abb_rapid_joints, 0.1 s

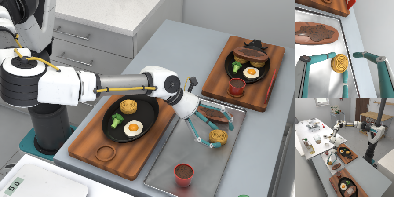R joints 104 45 -110 90 -114 36 -77, 771 -143 884, 68 23 -69, 60 -71 36, 60, tips 0 -37 200, 29 17 199, -32 21 200. Torso joints 285. Base. Camera 857 -993 1763, -27 69 -67, 93 36 0
MoveAbsJ [103.8,45.0,-110.4,89.7,-114.3,36.2,-77.5], vmax, fine, tool0;
g_MoveTo 59.6;
Set_thumb [0.0,-36.6,199.9];
Set_index [29.4,17.1,199.4];
Set_middle [-31.8,20.8,200.4];
Set_torso [285.0];
Set_base [0.0,0.0,0.0];

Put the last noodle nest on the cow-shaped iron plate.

g_MoveTo 41.4;
Set_thumb [0.0,-30.8,198.9];
Set_index [24.4,14.3,198.3];
Set_middle [-24.1,12.6,198.4];
